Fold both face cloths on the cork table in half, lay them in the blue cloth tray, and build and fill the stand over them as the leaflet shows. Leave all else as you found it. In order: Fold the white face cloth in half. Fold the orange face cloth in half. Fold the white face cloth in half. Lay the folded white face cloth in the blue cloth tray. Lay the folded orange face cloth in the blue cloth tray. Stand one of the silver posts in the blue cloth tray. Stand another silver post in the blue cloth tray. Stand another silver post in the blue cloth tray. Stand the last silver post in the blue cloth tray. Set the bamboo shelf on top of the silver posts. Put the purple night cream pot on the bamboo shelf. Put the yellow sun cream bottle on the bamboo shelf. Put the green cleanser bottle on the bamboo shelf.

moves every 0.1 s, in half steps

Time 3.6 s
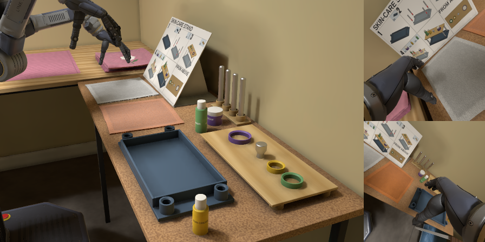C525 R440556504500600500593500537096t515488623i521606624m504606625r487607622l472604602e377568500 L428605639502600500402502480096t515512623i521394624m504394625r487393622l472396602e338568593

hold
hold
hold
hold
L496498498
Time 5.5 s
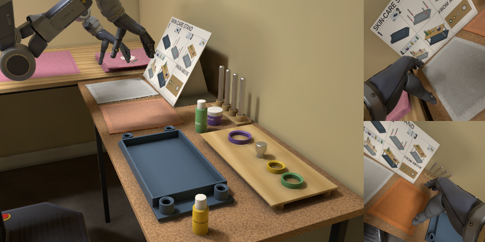C525 R461575547490599509591506542096t515488623i521606624m504606625r487607622l472604602e387567500 L428605638502600501402502480096t515512623i521394624m504394625r487393622l472396602e338568593

R488576653495490496500e529496508
R473576643495488491500e527496509
R461576627495486489500e524494509
R455572607497486488500e521494511
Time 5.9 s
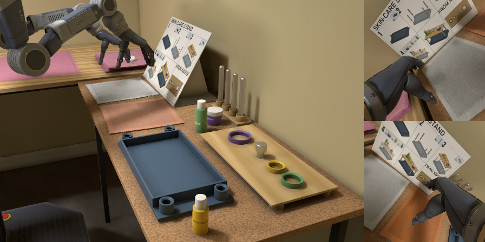C525 R456592578494600503587504549096t515488623i521606624m504606625r487607622l472604602e394566503 L428605639502600501402502480096t515512623i521394624m504394625r487393622l472396602e337568593

R456562585498486489500e518496510
R461550566499488491500e515496509
R470538547500490493500e511496507
R479524527501492495500e507498503
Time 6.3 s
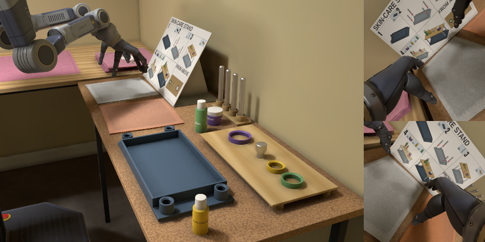C525 R449603592500600501583500556096t515488623i521606624m504606625r487607622l472604602e397565505 L428605639502600501402502480096t515512623i521394624m504394625r487393622l472396602e337568593

R489510509
hold
R499500498
hold
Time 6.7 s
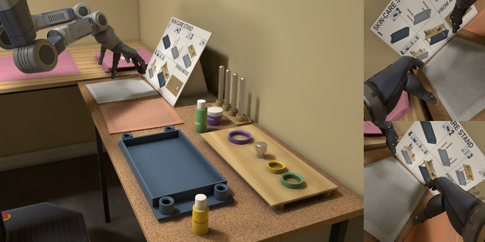C525 R447605594501600501581498558096t515488623i521606624m504606625r487607622l472604602e397565505 L428605639502600501402502480096t515512623i521394624m504394625r487393622l472396602e337568593

hold
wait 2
R498496497
hold
hold
